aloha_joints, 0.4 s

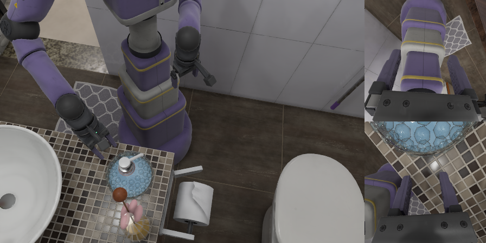R joints -16 44 -6 92 49 -43 -14, 280 -303 441, 44 13 -89, 27 -96 -1, 40. L joints 2 0 -38 105 1 -105 38, 226 11 483, 0 0 -100, 0 -100 0, 68. Torso joints 512. Camera 632 -315 1228, -34 28 -90, 57 82 4
[0.042, 0.006, -0.659, 1.826, 0.014, -1.833, 0.662, 1.00, -0.278, 0.765, -0.098, 1.601, 0.856, -0.759, -0.240, 0.59, 0.512]

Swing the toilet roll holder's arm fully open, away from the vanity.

[0.041, 0.007, -0.659, 1.827, 0.014, -1.833, 0.662, 1.00, -0.110, 0.725, -0.174, 1.439, 0.913, -0.715, -0.357, 0.59, 0.512]
